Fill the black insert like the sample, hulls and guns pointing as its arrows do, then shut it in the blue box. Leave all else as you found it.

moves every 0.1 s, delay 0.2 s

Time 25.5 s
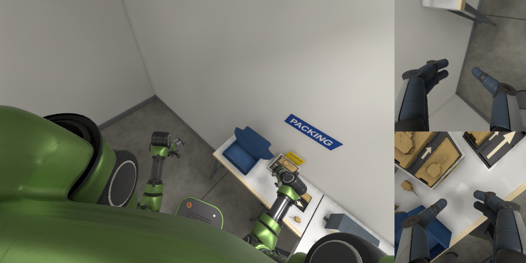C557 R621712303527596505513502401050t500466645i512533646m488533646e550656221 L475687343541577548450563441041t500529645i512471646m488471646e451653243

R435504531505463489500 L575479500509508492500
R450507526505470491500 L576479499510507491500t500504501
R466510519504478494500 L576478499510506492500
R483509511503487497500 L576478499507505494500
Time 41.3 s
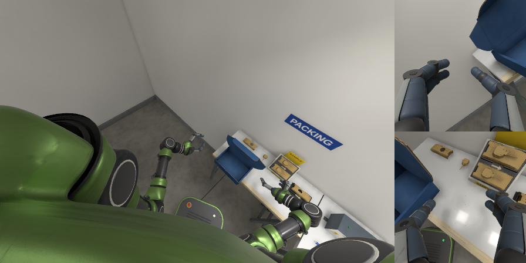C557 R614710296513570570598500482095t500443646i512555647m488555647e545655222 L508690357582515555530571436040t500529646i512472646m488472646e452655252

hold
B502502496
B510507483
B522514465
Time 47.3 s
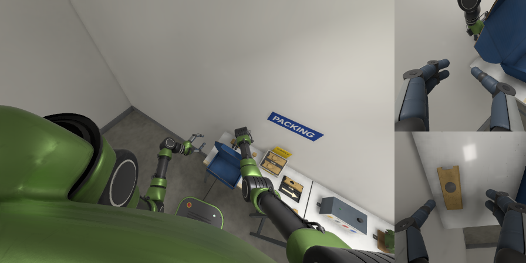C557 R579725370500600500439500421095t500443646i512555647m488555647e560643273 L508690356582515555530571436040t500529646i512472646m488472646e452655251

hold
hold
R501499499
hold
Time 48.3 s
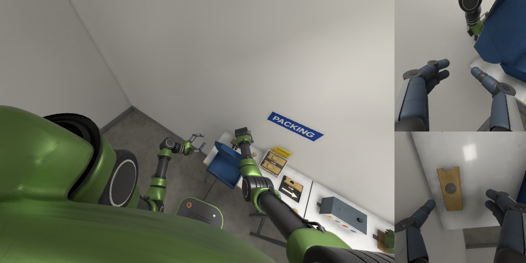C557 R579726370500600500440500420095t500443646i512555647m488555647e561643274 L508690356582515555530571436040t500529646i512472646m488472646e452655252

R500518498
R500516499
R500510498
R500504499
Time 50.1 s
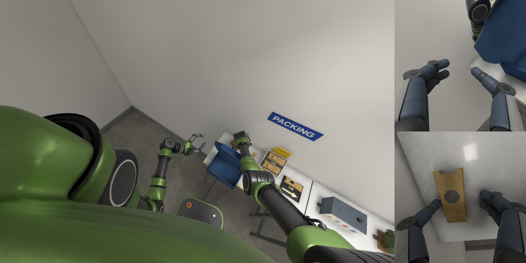C557 R580736370500600500440500420071t500455646i512543647m488544647e561640279 L508690356582515555530571436040t500529646i512472646m488472646e452655251

Rt500505500i500495500m500495500
Rt500505500i500495500m500495500
Rt500505500i500495500m500495500
Rt500505500i500495500m500495500
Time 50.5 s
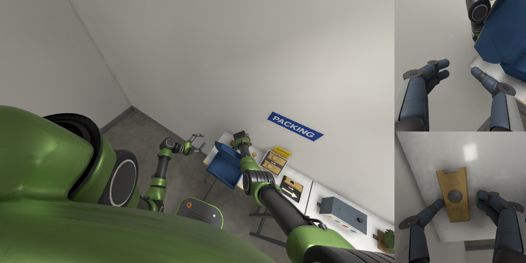C557 R580736370500600500440500420060t500461646i512538647m488538647e561640279 L508690356582515555530571436040t500529646i512472646m488472646e452655251

Rt500505500i500495500m500495500
Rt500505500i500495500m500495500
Rt500505500i500495500m500495500
Rt500505500i500495500m500495500
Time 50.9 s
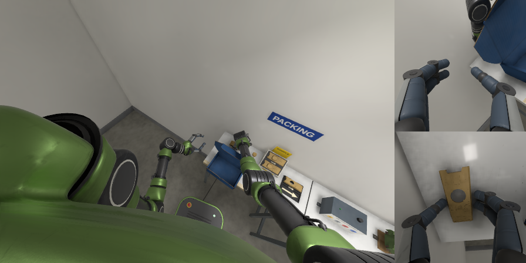C557 R580736370500600500440500420049t500466646i512532647m488533647e561640279 L508690356582515555530571436040t500529646i512472646m488472646e452655251

Rt500501500i500495500m500499500
Rt500503499i500498499m500498499
Rt500507498i500496499m500495499
Rt500511497i500494498m500493498
Rt500510498
hold
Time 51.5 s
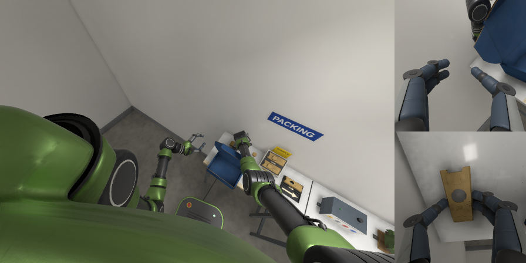C557 R580736370500600500440500420044t500469645i512529647m488530647e561640279 L508690356582515555530571436040t500529646i512472646m488472646e452655251

Ri500493499m500493499
hold
hold
R500488499
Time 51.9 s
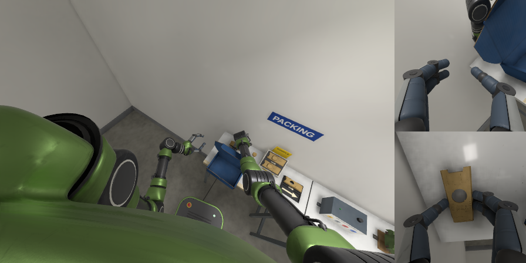C557 R580736370500600500440500420043t500470645i512529646m488530646e561640279 L508690356582515555530571436040t500529646i512472646m488472646e452655251

R502477497
R510465487501502500500
R521460474501507501500
R533463461501521501500 L500499498
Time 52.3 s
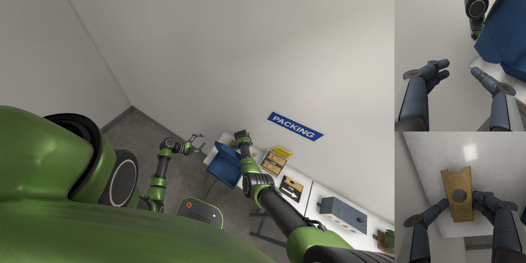C557 R580731369500600500440500420043t500470645i512529647m488530647e561641276 L508690356582515555530571436040t500529646i512472646m488472646e452655251

R540469453501536502500
R545475449501546502500
R546477448501549502500
R547477448501550502500
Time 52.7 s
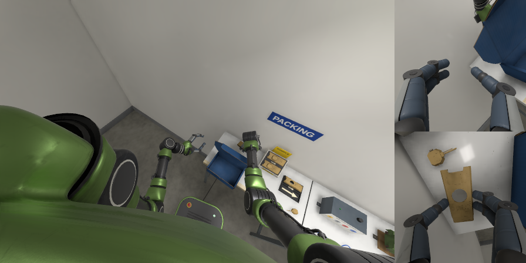C557 R591719357499600502420500440043t500470645i512529647m488530647e562649262 L508690356582515555530571436040t500529646i512472646m488472646e452655252

R546477447501551502500
R546477447501551502500
R546477447501551502500
R547477447501551502500
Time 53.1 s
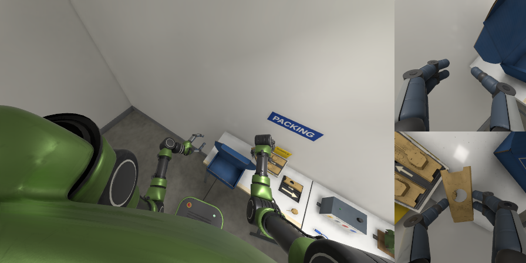C557 R607711339497600505400497495043t500470645i512529647m488530647e564652253 L508690356582515555530571436040t500529646i512472646m488472646e452655252

R547478447501551502500
R547478447501550502500
R546478447501550502500
R548483445504549500500
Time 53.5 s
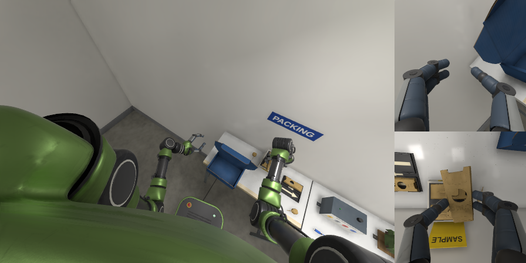C557 R623703321498600509415494553043t500470645i512529647m488530647e568652249 L508690356582515555530571436040t500529646i512472646m488472646e452655252

R549492443507548498500
R546510444508548497500
R542526448508549498500
R536540455506549501500
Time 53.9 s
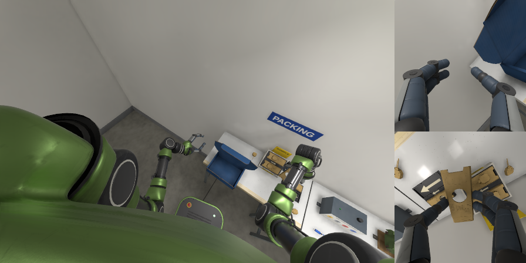C557 R640699302505599515459488590043t500470645i512529647m488530647e573652246 L508690356582515555530571436040t500529646i512472646m488472646e452655252

R531547462505549504500
R525551472502548507500
R518552481499546510500
R509545489497539510500
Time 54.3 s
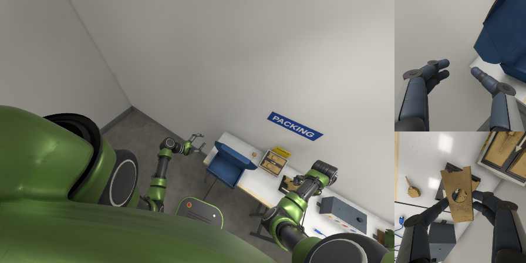C557 R653713288512598517517481597043t500470645i512529647m488530647e578652244 L508690357582515555530571436040t500529646i512472646m488472646e452655252

R501534493497530508500
R497520496498518505500
hold
hold
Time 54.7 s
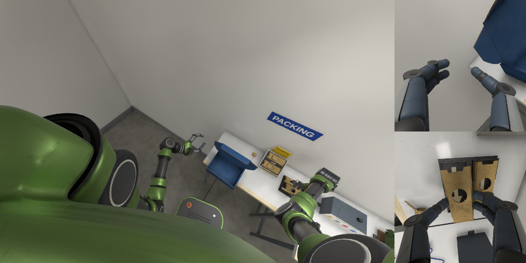C557 R656728283508599510559487580043t500470645i512529647m488530647e590647248 L508690356582515555530571436040t500529646i512472646m488472646e451655252

hold
hold
hold
hold
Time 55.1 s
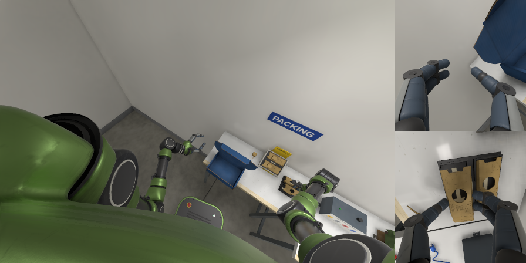C557 R656729283507599509562488577043t500470645i512529647m488530647e592646249 L508690356582515555530571436040t500529646i512472646m488472646e452655252

R499499500
R498499500
hold
hold
R499499500
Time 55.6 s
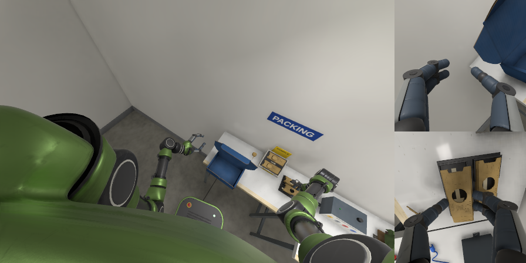C557 R655729283507599509562488578043t500470645i512529647m488530647e592646249 L508690356582515555530571436040t500529646i512472646m488472646e452655252

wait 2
R498501500500500499500
R496502500501500498500
R496504500
R497505499502500498500
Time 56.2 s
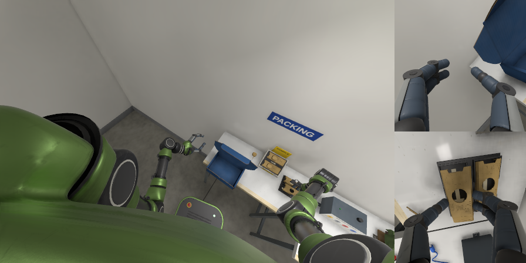C557 R655730284507599509562488578043t500470645i512529647m488530647e592646249 L508690356582515555530571436040t500529646i512472646m488472646e452655252

R498507499
R498508499
R497505499
R495502499
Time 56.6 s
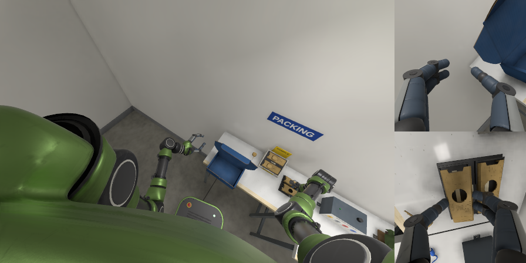C557 R655732284509599511562486577043t500470645i512529647m488530647e591647248 L508690356582515555530571436040t500529646i512472646m488472646e452655252

R495502499499500502500
R497504500496500504500
R500505501493500506500
R502504502491500508500
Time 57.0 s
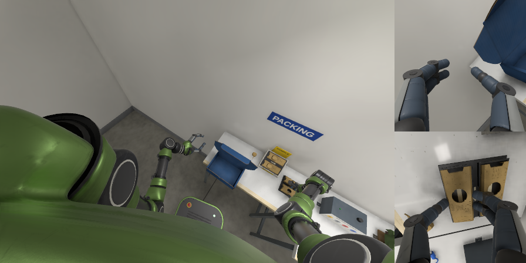C557 R653733284508599511562487577043t500470645i512529647m488530647e590647248 L508690357582515555530571436040t500529646i512472646m488472646e452655252

R501503501493500507500
hold
hold
hold
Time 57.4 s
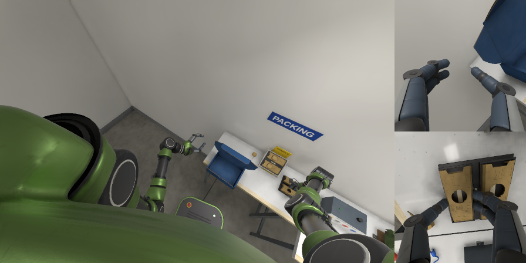C557 R654735284500600502562499578043t500470645i512529647m488530647e600641255 L508690357582515555530571436040t500529646i512472646m488472646e452655252

hold
R500500499
R500499499
hold
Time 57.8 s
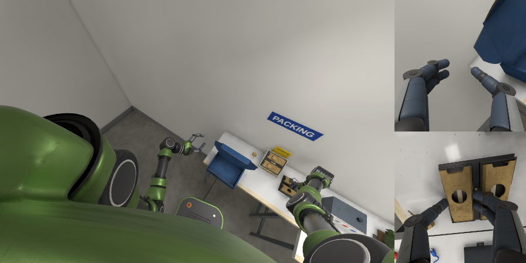C557 R654734284499600501562500578043t500470645i512529647m488530647e601640256 L508690357582515555530571436040t500529646i512472646m488472646e452655252

R500499499
R500499499
hold
hold
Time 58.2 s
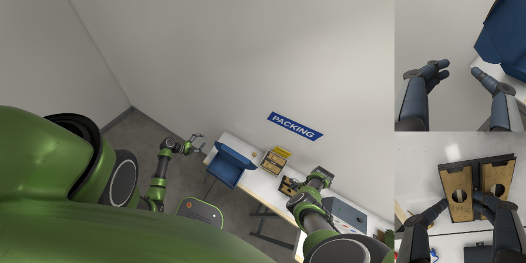C557 R654734284499600501562500578043t500470645i512529647m488530647e600640255 L508690356582515555530571436040t500529646i512472646m488472646e451655252

hold
R499499499
Rt500506499i500494499m500494499
Rt500502500i500498500m500498500
Rt500499500i500501500m500501500
Rt500498500i500502500m500502500
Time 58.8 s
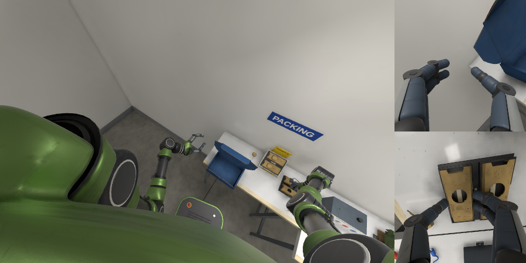C557 R654735284499600501562500578043t500470645i512529647m488530647e601640255 L508690356582515555530571436040t500529646i512472646m488472646e452655252

Rt500497500i500503500m500503500
hold
Ri500502500
Rt500499500
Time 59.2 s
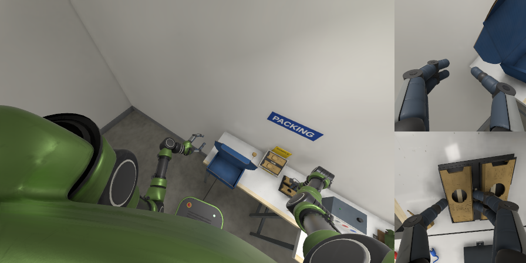C557 R654735284499600501562500578047t500468645i512531647m488532647e601640255 L508690356582515555530571436040t500529646i512472646m488472646e452655252

hold
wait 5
R498491499
R499483498500499499500
R504476496503495495500
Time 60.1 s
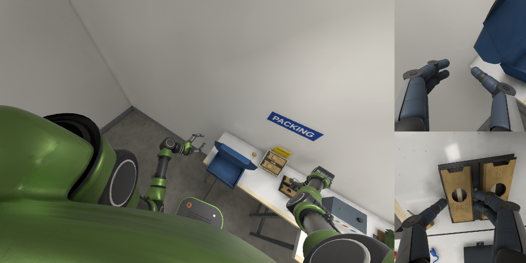C557 R654734284499600501562500578050t500466645i512533647m488533647e601640255 L508690356582515555530571436040t500529646i512472646m488472646e452655252

R508474490506490491500t500499500
R503476471505480491500
R495478452501472493500
R488480439496468499500
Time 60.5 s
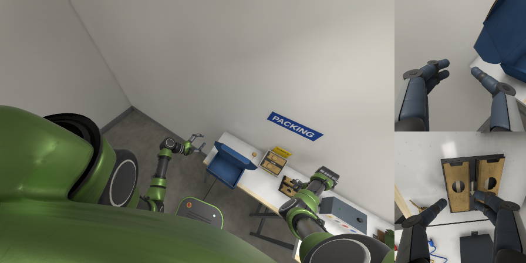C557 R656727282505600506556492582051t500466645i512533647m488534647e594644251 L508690356582515555530571436040t500529646i512472646m488472646e451655252

R488482437492469504500
R491491450492475506500
R495501466494481505500
R498505482497488503500
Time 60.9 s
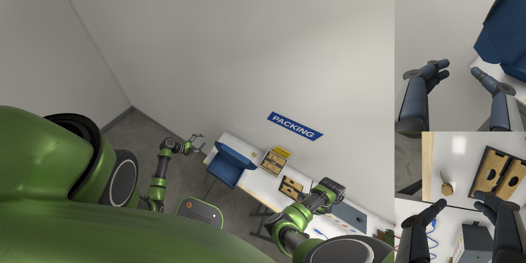C557 R654720263504600504523495597051t500465645i512533647m488534647e580652239 L508690357582515555530571436040t500529646i512472646m488472646e452655252

hold
hold
hold
hold
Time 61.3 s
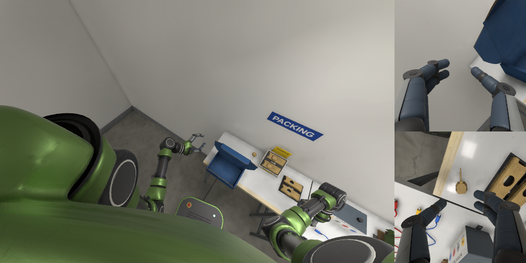C557 R653721256500600501509499600051t500465645i512533647m488534647e577653237 L508690357582515555530571436040t500529646i512472646m488472646e452655252

R498511501499502500500t500504500i500495500m500496500
R498523502499503500500t500505500m500495500
R498529503500504500500t500505500i500495500m500495500
R498528502t500505500i500494500m500495500
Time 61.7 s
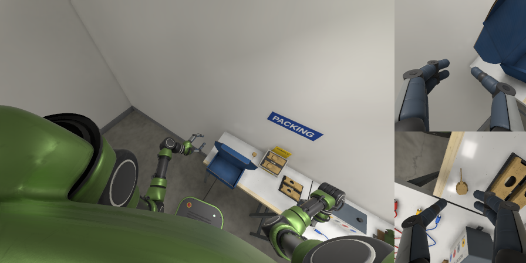C557 R653723256500600500510500599048t500467645i512531647m488532647e577653237 L508690357582515555530571436040t500529646i512472646m488472646e452655252

R498524501t500505500i500494500m500495500
R499520500t500505500i500494500m500495500
R499512499t500505500i500494500m500495500
R499505499t500505500i500494500m500495500
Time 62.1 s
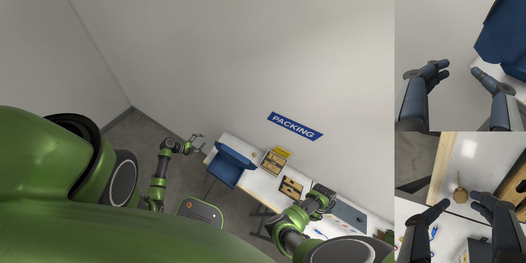C557 R652733257500600500513500599036t500473645i512525647m488526647e580652238 L508690357582515555530571436040t500529646i512472646m488472646e452655252

Rt500505500i500494500m500495500
Rt500505500i500494500m500495500
Rt500501500i500499500m500495500
Rm500495500
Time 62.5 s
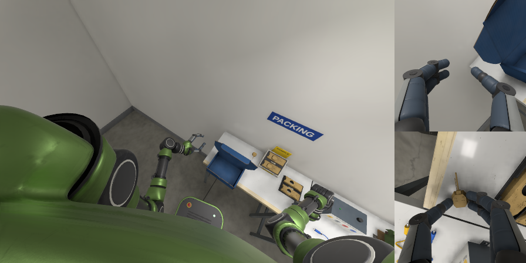C557 R652736257500600500513500599025t500478646i512519647m488521647e581652239 L508690357582515555530571436040t500529646i512472646m488472646e452655252

Rt500499500m500494500
Rt500504499i500495499m500498499
Rt500507498i500494498m500498499
Rt500506499i500496499m500500499
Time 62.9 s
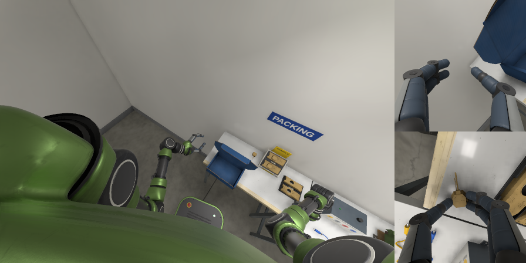C557 R652735257500600500513500599024t500477646i512519647m488517647e581652239 L508690357582515555530571436040t500529646i512472646m488472646e452655252

Rt500505498m500499499
R499498500i500496499m500497499
R499489500
R501479500500502500500t500505499
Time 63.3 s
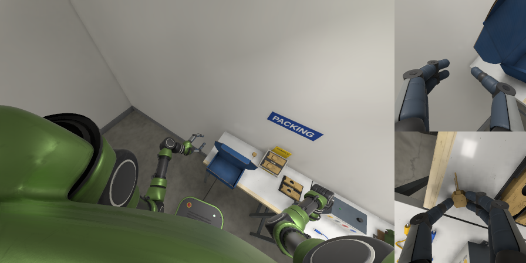C557 R652735257500600500513500599022t500479645i512518647m488518647e581652239 L508690357582515555530571436040t500529646i512472646m488472646e452655252

R508477501501515499500i500495498
R516481502502529499500
R525487504504540496500
R531491506506545494500
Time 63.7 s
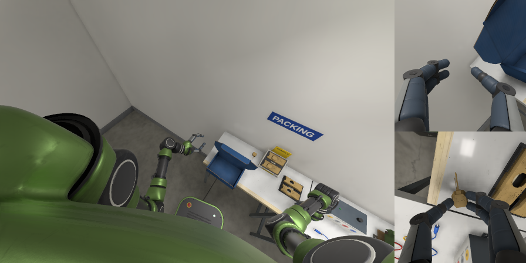C557 R654730258501600501523499597022t500479645i512518647m488518647e581652238 L508690357582515555530571436040t500529646i512472646m488472646e452655252

R532493509508547493500
R530493513508548494500
R522493517508548496500
R512493521507549498500m500496499
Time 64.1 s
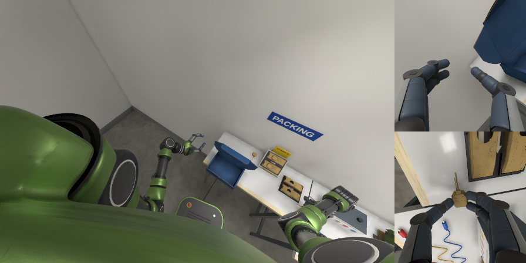C557 R664727260509599506569489572022t500479646i512518647m488518647e591648240 L508690357582515555530571436040t500529646i512472646m488472646e451655252

R500494523506549501500t500506498i500494498
R491494523505549504500
R486495523504548506500
R484495523503548507500
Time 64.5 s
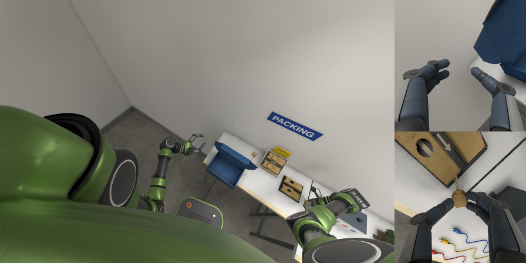C557 R668725268515599506597484520021t500480645i512518647m488518647e598645241 L508690357582515555530571436040t500529646i512472646m488472646e451655252

R485496524503548505500
R487497525504549503500
R490497526504549500500
R491497527504549499500
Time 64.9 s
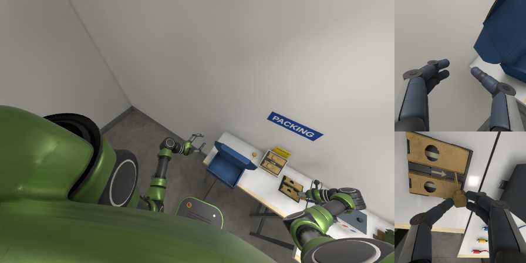C557 R664724276511599502592491463021t500480645i512518647m488518647e596646241 L508690357582515555530571436040t500529646i512472646m488472646e451655252

R491497527504549499500
R491498527504549499500
R492498526504550498500
R492498526504550498500
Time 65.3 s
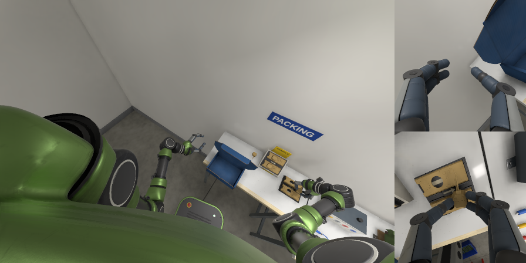C557 R661723286512599499555493417021t500480645i512518647m488518647e587650239 L508690357582515555530571436040t500529646i512472646m488472646e452655252

R492497526504549498500
R492498527504549498500
R493502525503549498500
R494507521503547498500
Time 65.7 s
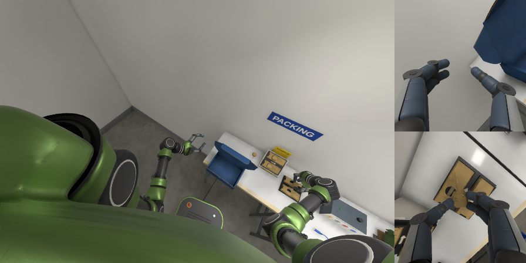C557 R659723295512599496498496400021t500480645i512518647m488518647e578653238 L508690357582515555530571436040t500529646i512472646m488472646e452655252

R496511514504540498500
R498512507504531499500
R499508502502519499500
hold
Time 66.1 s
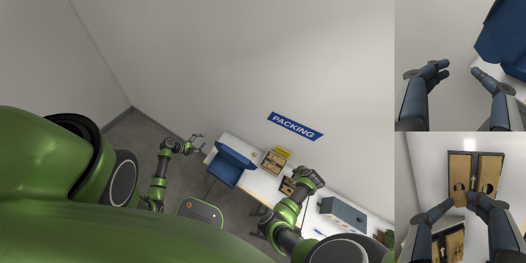C557 R657725302510599493447499415021t500480645i512518647m488518647e574653240 L508690357582515555530571436040t500529646i512472646m488472646e452655252

R499500499
hold
hold
R504501496499501498500
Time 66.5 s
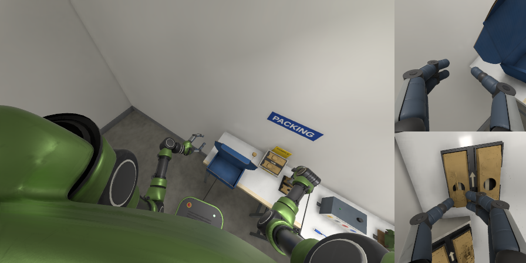C557 R657727302510599492438500422021t500480645i512518647m488518647e574653241 L508690357582515555530571436040t500529646i512472646m488472646e452655252

R507502492498501496500
R509504491497501495500
R506506493
R503507496
R501507498
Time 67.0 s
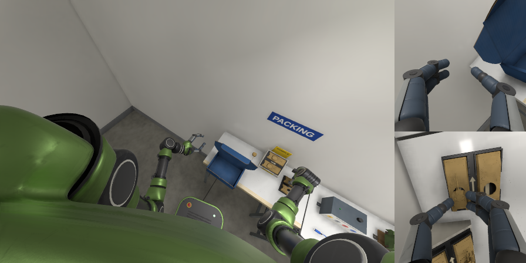C557 R659728300513599490437501422021t500480645i512518647m488518647e574653240 L508690357582515555530571436040t500529646i512472646m488472646e452655252

R499505499
R498502500
R497500501
R497499501
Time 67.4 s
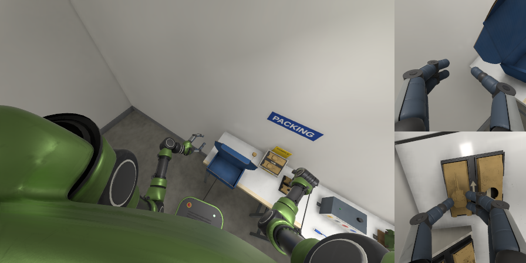C557 R660730300515598489437501423021t500480645i512518647m488518647e575653241 L508690357582515555530571436040t500529646i512472646m488472646e452655252

R497500501
R498500500501500502500
R499500499504500505500
R501500498506500507500
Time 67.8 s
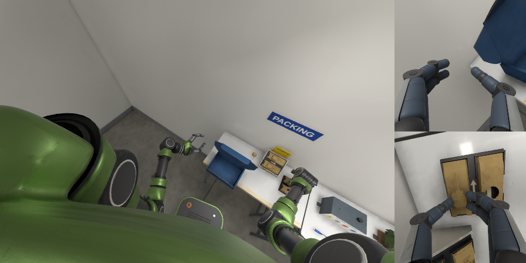C557 R660731300515598489437501422021t500480645i512518647m488518647e574653241 L508690357582515555530571436040t500529646i512472646m488472646e452655252

R502500498507500509500
R502500497507500509500
R501500498506500508500
R501500498504500505500
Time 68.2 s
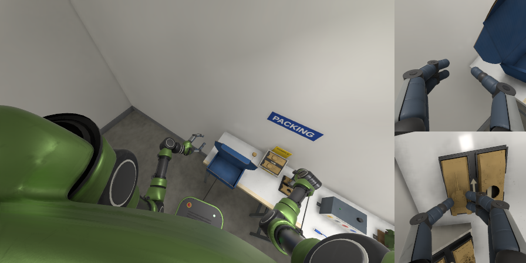C557 R660731300508600495437501423021t500480645i512518647m488518647e576653241 L508690357582515555530571436040t500529646i512472646m488472646e452655252

hold
hold
hold
Rt500504499i500496499
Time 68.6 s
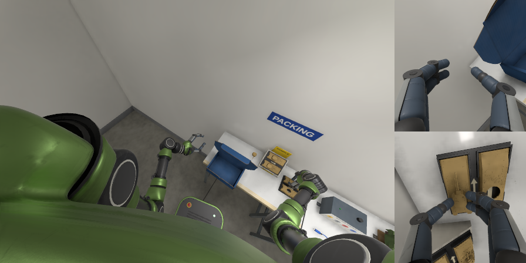C557 R660731300500600500437500423021t500480645i512518647m488518647e579652241 L508690357582515555530571436040t500529646i512472646m488472646e452655252

R499498499t500501500i500498500m500499500
Rt500499500i500501500m500501500
R499496499t500498500i500502500m500502500
R499490499t500497500i500504500m500504500
R499482500500498500500t500496500i500505500m500505500
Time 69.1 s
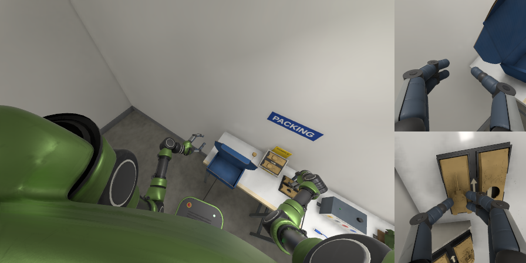C557 R660731300500600500437500423023t500479646i512519647m488518647e579652241 L508690357582515555530571436040t500529646i512472646m488472646e452655252

R495472501500490500500t500488500i500512500m500513500
R489466503500480500500t500481500i500519500m500519500
R481465506500469500500t500477500i500524500m500524500
R473467509500460500500i500518499
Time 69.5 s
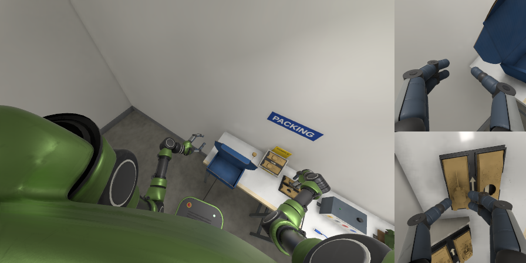C557 R660726300500600500440500420034t500474646i512524647m488524647e577653240 L508690357582515555530571436040t500529646i512472646m488472646e452655252

R468470511501455500500
R466472512501454501500
R464477513500453501500
R461482515500453501500
